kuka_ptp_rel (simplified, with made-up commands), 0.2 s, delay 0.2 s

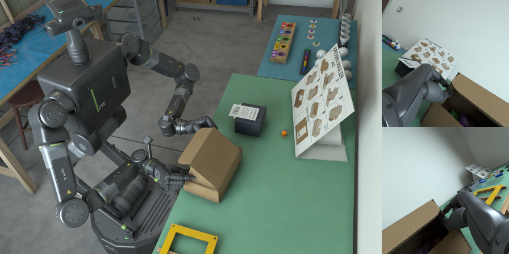R joints 33 34 -77 115 -61 -86 158, 478 -103 900, 91 39 -15, 42 -82 39, 0, tips 16 34 125, 16 54 126, 6 45 63, -10 43 55, -22 42 51. L joints 41 36 -86 116 -56 -93 162, 478 109 900, 91 -39 -15, -41 -82 -39, 0, tips 17 -34 126, 18 -52 126, 6 -45 63, -10 -43 56, -22 -42 51. Torso joints 261. Base. Camera 861 -672 1825, -38 60 -70, 89 46 -9

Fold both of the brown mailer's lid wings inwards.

R: GRIP(11.2)
R: SET_thumb({thumb_x -0.6, thumb_y -6.3, thumb_z -0.5})
R: SET_index({index_x -1.6, index_y 10.1, index_z -1.0})
R: SET_middle({middle_x 0.0, middle_y -0.2, middle_z 2.5})
R: SET_ring({ring_x 0.1, ring_y -1.2, ring_z 3.3})
R: SET_little({little_x -0.4, little_y -1.0, little_z 2.5})
L: GRIP(12.1)
L: SET_thumb({thumb_x -1.5, thumb_y 7.5, thumb_z -0.2})
L: SET_index({index_x -2.5, index_y -14.0, index_z -0.5})
L: SET_middle({middle_x 0.0, middle_y 1.0, middle_z 4.6})
L: SET_ring({ring_x 0.4, ring_y 0.5, ring_z 3.2})
L: SET_little({little_x -0.7, little_y 0.2, little_z 1.8})
